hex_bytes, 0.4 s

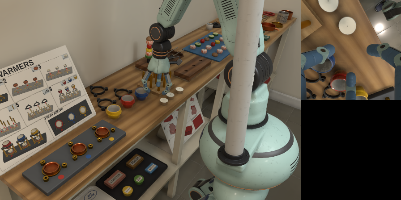R 65 647 1061, -1 100 -1, -17 -1 -99, 58, tips 0 -37 147, 32 18 146, -32 19 146. Base. Camera 737, 3 55 83, 100 -6 0

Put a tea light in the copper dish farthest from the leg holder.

A2748C85B7FA80183F963800800800800800800800800800800800800
